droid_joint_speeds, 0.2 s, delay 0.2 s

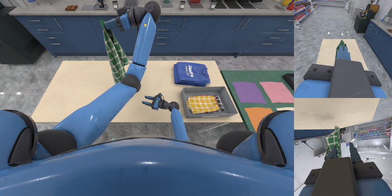R joints -7 -13 108 68 -62 105, 439 15 182, 39 88 -29, -91 40 0, 40. L joints -24 59 77 -90 -113 41, 637 192 604, 13 95 -27, 98 -16 -10, 2. Torso joints 756. Base. Head 0 62. Camera 95 0 863, 47 0 -88, 0 -100 0

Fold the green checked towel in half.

[0.00, 0.00, 0.00, 0.00, 0.00, 0.00, 0.57, 0.00, 0.00, 0.00, 0.00, 0.00, 0.00, 1.00, 0.000, 0.000, 0.000, 0.00, 0.00, 0.00]
